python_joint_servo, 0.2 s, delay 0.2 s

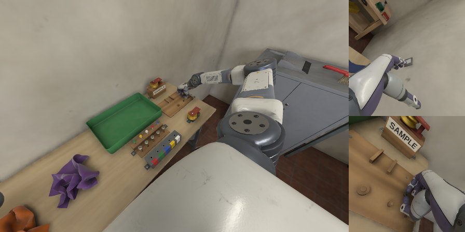R joints 67 81 -98 76 103 -23 -13, 515 -592 4, 0 -1 -100, 100 0 0, 4, tips 17 32 106, 18 59 108, 6 43 74, -10 40 66, -21 39 60. L joints 72 2 23 128 -37 -98 79, 468 481 592, 98 19 9, 16 -94 29, 96, tips 15 12 123, 21 -106 124, 4 -106 125, -13 -107 122, -28 -104 102. Torso joints 689. Base. Head -47 51. Camera 102 -56 595, 43 -47 -77, -73 -68 0
right.servo_j([1.170, 1.413, -1.705, 1.324, 1.803, -0.399, -0.235])
right.gripper.move(0.004)
right.move_thumb(0.017, 0.032, 0.106)
right.move_index(0.018, 0.059, 0.108)
right.move_middle(0.006, 0.043, 0.074)
right.move_ring(-0.010, 0.040, 0.066)
right.move_little(-0.021, 0.039, 0.060)
left.servo_j([1.257, 0.033, 0.400, 2.241, -0.649, -1.716, 1.370])
left.gripper.move(0.096)
left.move_thumb(0.015, 0.012, 0.123)
left.move_index(0.021, -0.106, 0.124)
left.move_middle(0.004, -0.106, 0.125)
left.move_ring(-0.013, -0.107, 0.122)
left.move_little(-0.028, -0.104, 0.102)
torso.move(0.689)
base.move(0.000, 0.000, 0.000)
head.move(-0.824, 0.884)

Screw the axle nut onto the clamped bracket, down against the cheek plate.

right.servo_j([1.168, 1.411, -1.706, 1.322, 1.805, -0.398, -0.237])
right.gripper.move(0.000)
right.move_thumb(0.018, 0.039, 0.103)
right.move_index(0.020, 0.052, 0.105)
right.move_middle(0.006, 0.043, 0.069)
right.move_ring(-0.010, 0.040, 0.061)
right.move_little(-0.020, 0.040, 0.055)
left.servo_j([1.257, 0.033, 0.399, 2.240, -0.650, -1.716, 1.371])
